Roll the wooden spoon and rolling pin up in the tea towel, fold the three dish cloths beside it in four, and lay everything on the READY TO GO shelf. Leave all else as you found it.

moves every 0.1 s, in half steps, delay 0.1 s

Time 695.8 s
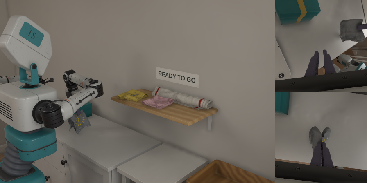C517 R403665683511599512570501429004e442604616 L351673721547581465545443431016e265617692

R532458496507498495500
R527468497505500496500
R520478498505500496500
R512488500
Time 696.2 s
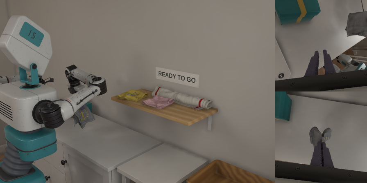C517 R409657682514597518571503429004e446600612 L351673721547581465545443431016e265617692

hold
hold
hold
hold
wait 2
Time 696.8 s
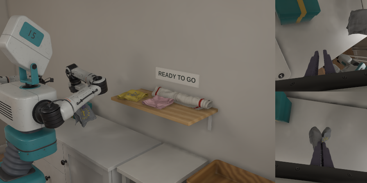C517 R411655682515597519571503429004e447599611 L351673721547581465545443431016e265617692

hold
R500498500
R500486500502500501500
R500470500503500499500
R503450499505500499500
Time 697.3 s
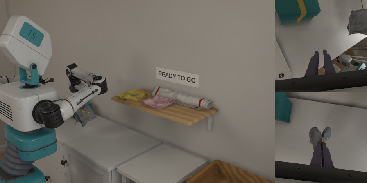C517 R410654682515597520571504429004e447598611 L351673721547581465545443431016e265617692

R505432499508500498500
R509420496508500498500
R512412495508500498500
R515410495508502498500
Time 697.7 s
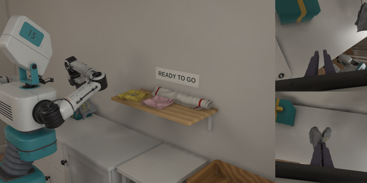C517 R412640682516596525571506430004e447591608 L351673721547581465545443431016e265617692

R517410494508502498500
R518412492509500496500
R522412490509500496500e495452472
R526408487507502495500e492444466
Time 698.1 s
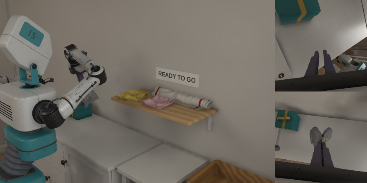C517 R415621680518593531571510430004e447582604 L351673721547581465545443431016e265617692

R530404485506502494500e488444465
R534404480506500494500e484442459
R541406477506500494500e488448456
R546410476506502494500e491454456
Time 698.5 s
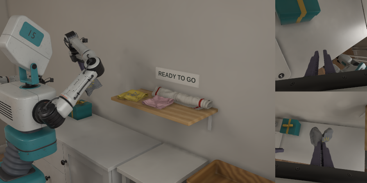C517 R422600677522591535571510430004e444570596 L351673721547581465545443431016e265617692

R549420475506502494500e493460457
R553436472506502494500e503474458
R554452471506500494500
R560468467501500494500
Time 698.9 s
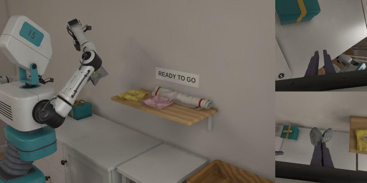C517 R432582671526588539570510430004e443561587 L351673721547581465545443431016e265617692

R565480466497500494500e513488461
R575484465495502493500e513490461
R583484460495502493500e518496464
R589488457492500493500e518496460
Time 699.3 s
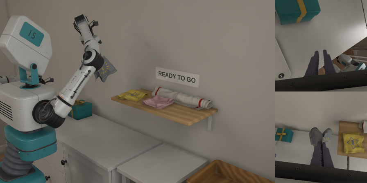C517 R446577664530587538571507430004e447559578 L351673721547581465545443431016e265617692

R592490456494500494500e518496460
R589492454494500494500e521504464
R586496450492500493500
R582498445493500492500
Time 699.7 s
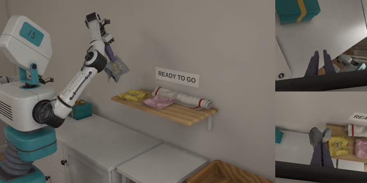C517 R466575654534588534571500430004e451559570 L351673721547581465545443431016e265617692

R577500442492502493500e516504461
R573500440491502492500e507496460
R570500441489500491500
R571500439489500491500
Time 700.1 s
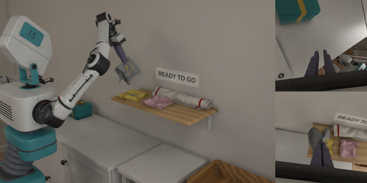C517 R483574641538588529571492430004e455560561 L351673721547581465545443431016e265617692

R574502439491502492500
R572502438491502492500
R571500437491500492500
R571500437491500492500
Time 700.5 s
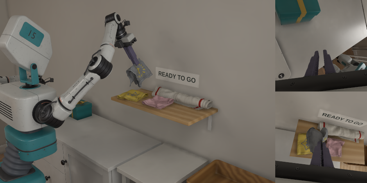C517 R499575627543587522570483430004e458563555 L351673721547581465545443431016e265617692

R572502435488502493500
R572504435489502491500
R571504437489500491500
R569502436491500492500
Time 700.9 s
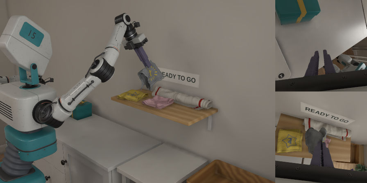C517 R514575613548586515568474432004e461565549 L351673721547581465545443431016e265617692

R569502436491502492500
R569504436489504491500
R570506434486504492500e502504488
R568508433484504491500e502504488
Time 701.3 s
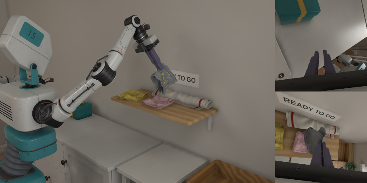C517 R530576599552585508566466433004e463568545 L351673721547581465545443431016e265617692

R568510433487504490500
R568514433487504490500
R568516433486504492500
R567518435486504492500
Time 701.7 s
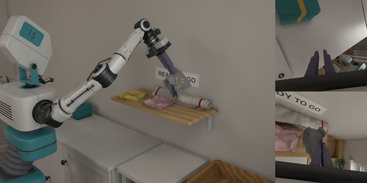C517 R545578584558582498562455436004e464570543 L351673721547581465545443431016e265617692

R566518436487504490500
R566518436487504490500
R564522435486506492500
R567526435484506491500
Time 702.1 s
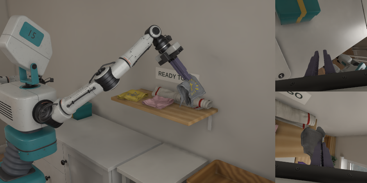C517 R559583569562578488557445439004e467573542 L351673721547581465545443431016e265617692

R570530434482506487500
R565538438482506487500
R556546447484506488500
R539552460486506492500
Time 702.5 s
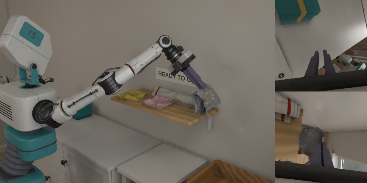C517 R573590555566571476550434444004e470578542 L351673721547581465545443431016e265617692

R523552476490506494500
R513546489493504496500
R505536496496502500500
R501520498
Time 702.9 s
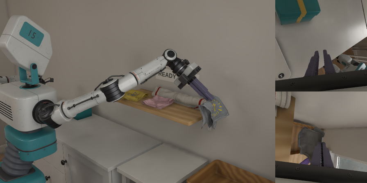C517 R580601549568565467545427448003e472584537 L351673721547581465545443431016e265617692

hold
hold
hold
hold
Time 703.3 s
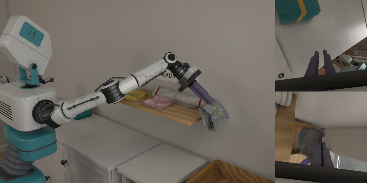C517 R580603549568565466545427449003e473585537 L351673721547581465545443431016e265617692

hold
hold
hold
hold
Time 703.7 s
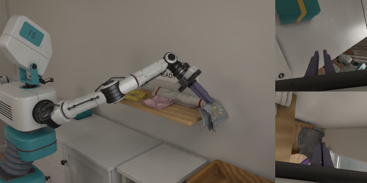C517 R580603549568565466545427449003e473585537 L351673721547581465545443431016e265617692

hold
hold
R499510502
R496520502
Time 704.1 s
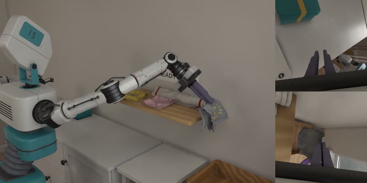C517 R580603549568565466545427449003e473585537 L351673721547581465545443431016e265617692

R494528506498502499500
R489530512499504502500
R480530523
R472526533501502503500
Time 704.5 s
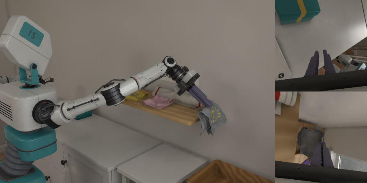C517 R578609550567565465544427448003e473587535 L351673721547581465545443431016e265617692

R467520538501502503500
R462516543501502505500
R461512544503502506500
R462510543503502506500
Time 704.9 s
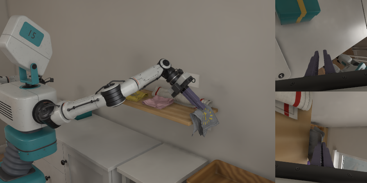C517 R571613558565567464545428447003e473588534 L351673721547581465545443431016e265617692

R463508541502502508500
R462508543504502509500
R460506542505502507500
R461506540505502507500
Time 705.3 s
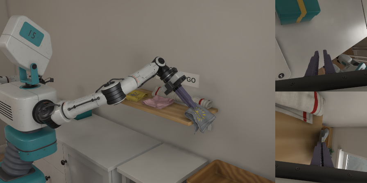C517 R563615568561571465548432445004e473586537 L351673721547581465545443431016e265617692

R462506543505502507500
R462508543503500506500e497488517
R463508541501500505500
R464506539502502504500
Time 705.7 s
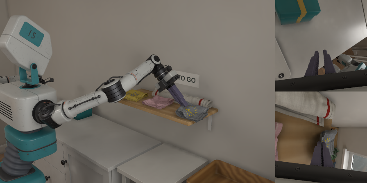C517 R555617577557575467551436442003e473585540 L351673721547581465545443431016e265617692

R466508536502502504500
R470508532502500504500
R477506524502500504500
R486504517
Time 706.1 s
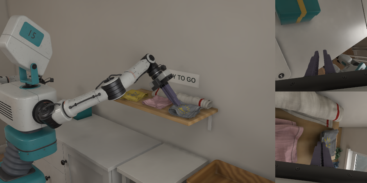C517 R547618585555577468552438441003e473583544 L351673721547581465545443431016e265617692

R492502509
R498500503
hold
hold
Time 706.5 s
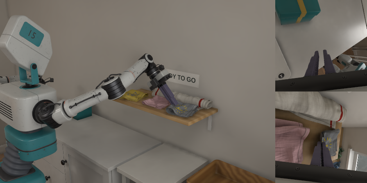C517 R545619587554578468552439441003e473583545 L351673721547581465545443431016e265617692

R500500500500500500515
hold
hold
hold
hold
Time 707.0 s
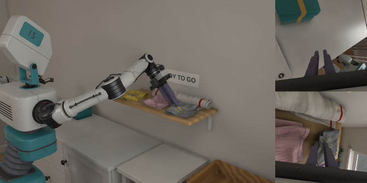C517 R545619587554578468552439440019e473583545 L351673721547581465545443431016e265617692

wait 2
R493490505
R483478513
R474462517
R469452514502500501500
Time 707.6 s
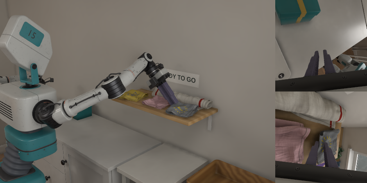C517 R544617589554578468552439441019e472582546 L351673721547581465545443431016e265617692

R467450509510496503500
R469450501519492506500
R468450491524488507500
R465450489527488506500
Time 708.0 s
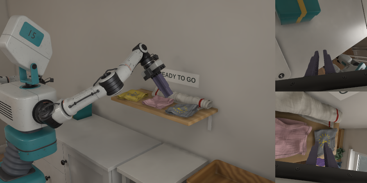C517 R537606591553581476555445438018e470578544 L351673721547581465545443431016e265617692

R458456490528492507500
R454462492528496507500
R451466493529498505500
R448468494528498504500e488504452
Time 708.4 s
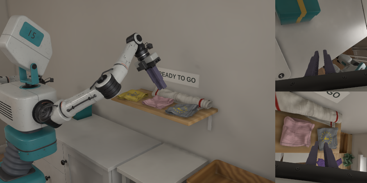C517 R528596589551586497562461432018e468578533 L351673721547581465545443431016e265617692

R456476493522498506500
R465484496516498504500
R482494499508500502500
hold
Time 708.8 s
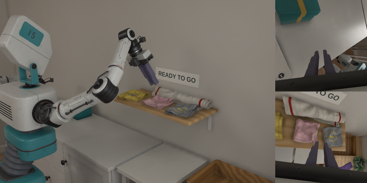C517 R518590587549586513564475427018e466580524 L351673721547581465545443431016e265617692

hold
hold
R488502489500500500540 L496492500502500501540
R473506475501502498540 L491484500503500502540
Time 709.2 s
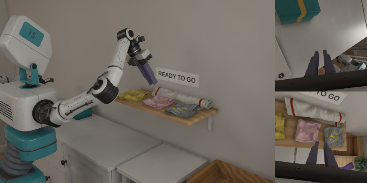C517 R518590587548586514564476427018e466580524 L351673721547581465545443431016e265617692

R457512462503502495540 L486474497503500502540
R448518454503502495540 L482468495502500504540
R446526453502502497540 L480462495504500505540
R450532455501504498540e486532453 L478460494506500506540
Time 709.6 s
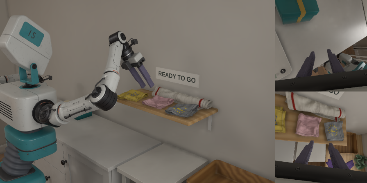C517 R509593580552584514562475426058e465586515 L348667720546582467546446429054e263617691

R454542460500504500540e479528451 L476460493504500505540
R456548464499504502540e481530457 L476460493504500505535
R467548474499504502540e487528470 L479466493504500505500
R477538484499504502524e491520479 L485476494
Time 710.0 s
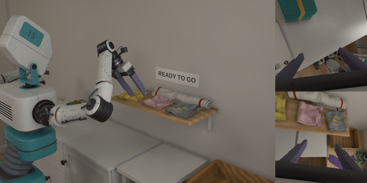C517 R499601571553583513559474424104e461593505 L343659719543585470548451427128e261617688

R488520493 L493488496
R495506497
L500500500
hold
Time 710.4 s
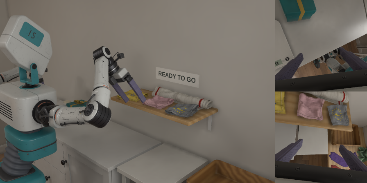C517 R495607569553584512558474423128e460597502 L341655718542586471549452427128e260617688

hold
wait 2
L500500500502500501500
hold
hold
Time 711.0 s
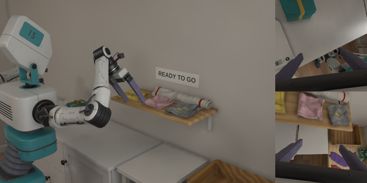C517 R495607569553584512558474423128e460597502 L341655718541586472549453427128e260617688

hold
hold
hold
hold
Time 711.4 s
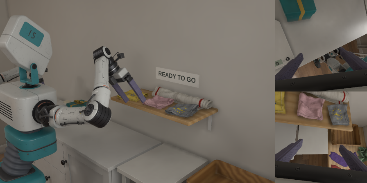C517 R495606569553584512558474423128e460597502 L341655718541587472549453427128e260617688

hold
hold
hold
hold
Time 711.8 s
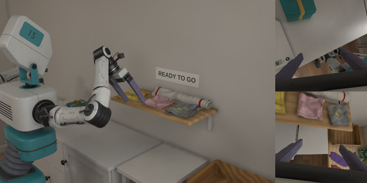C517 R495606569553584512558474423128e460597502 L341655718541587472549453427128e260617688

done
